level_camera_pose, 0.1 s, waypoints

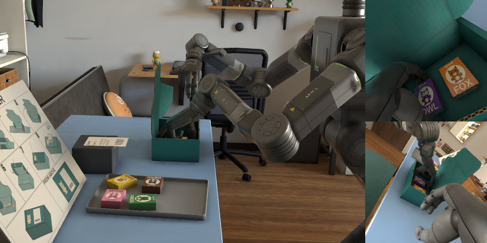R 46 354 1595, -5 97 -24, -19 -25 -95, 32, tips 15 24 124, 23 70 125, 6 70 125, -10 40 66, -21 39 59. L -2 463 1330, 0 100 0, 100 0 -2, 73, tips 15 -3 125, 24 -90 125, 7 -92 125, -10 -40 64, -21 -39 57. Base. Camera 1341, 1 27 96, 100 -3 0
R511588649495597476481475405032t500500500i500500500m500500500r500500500l500500500 L500616582500600500600500498073t500500500i500500500m500500500r500500500l500500500 B500500500

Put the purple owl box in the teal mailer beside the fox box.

R511588649495597477482476405032t499500501i501500501m500501501r500500501 L500616582500600499600500497072r500500501l500500502 B500499500
